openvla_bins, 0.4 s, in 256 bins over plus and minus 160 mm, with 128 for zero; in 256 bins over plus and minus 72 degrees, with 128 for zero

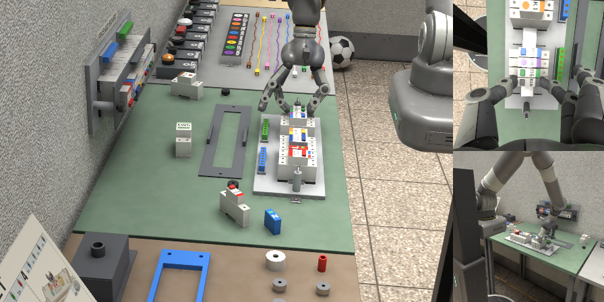R 188 -117 1903, -7 99 14, -100 -8 6, 37, tips 0 -31 175, 30 94 177, 0 29 177, -30 95 176. Camera 837, 4 -89 -45

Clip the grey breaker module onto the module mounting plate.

127 134 130 128 128 128 37 128 128 128 128 128 128 128 128 128 128 128 128
